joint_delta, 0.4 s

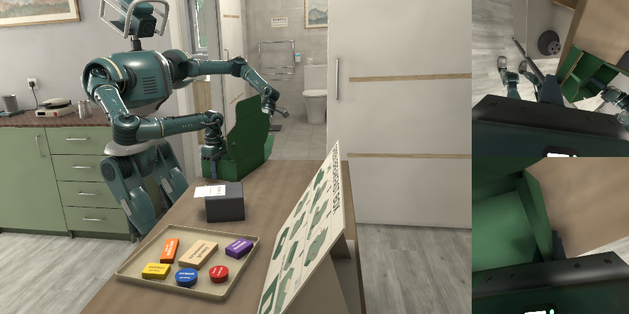R joints 62 32 -79 95 67 -89 62, 451 -120 16, -1 0 -100, 0 -100 0, 9. L joints 84 59 -106 93 -59 54 -149, 465 223 63, 0 -56 -83, 23 -81 55, 0. Torso joints 431. Base. Camera 1205 -1227 522, -49 81 -31, 87 50 -6

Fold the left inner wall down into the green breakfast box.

R500497499499499500499497 L528479500532470503562500 B500500500
